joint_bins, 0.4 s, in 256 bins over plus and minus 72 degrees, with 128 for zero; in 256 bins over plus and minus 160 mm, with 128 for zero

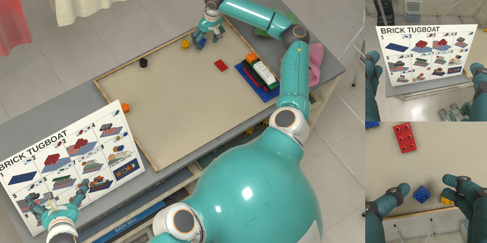R joints 94 79 -59 82 95 -95 -47, 564 -377 93, 0 3 -100, 29 96 3, 47, tips 0 -32 145, 12 31 146, -12 32 147. L joints 134 147 -66 118 -47 77 -96, 327 426 380, 73 -37 -58, -38 -92 11, 126, tips 0 75 145, 12 -74 147, -12 -74 147. Torso joints 397. Base. Camera -225 591 1720, 32 -36 -87, -68 -73 5

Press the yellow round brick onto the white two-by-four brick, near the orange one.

137 103 124 91 118 126 120 95 128 128 128 128 128 128 128 128 128 128 128 128 128 128 128 128 255 128 128 128 128 128 128 128 128 128 128 128 128 128
